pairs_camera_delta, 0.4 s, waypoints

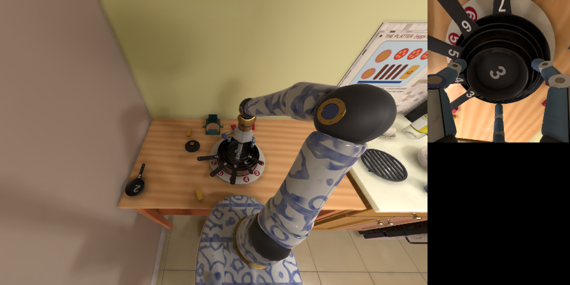R 133 27 733, 0 62 78, 27 -76 60, 124, tips 0 -70 146, 61 36 147, -60 35 147. Base. Head 0 52. Camera 707, 0 -62 -78

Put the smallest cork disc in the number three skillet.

position x=+0 y=-16 z=-20 grip=-2 index index_x=-1 index_y=-1 index_z=-1 middle middle_x=-1 middle_y=+1 middle_z=+0 | base forward=+0 left=+0 turn_left=+0.0
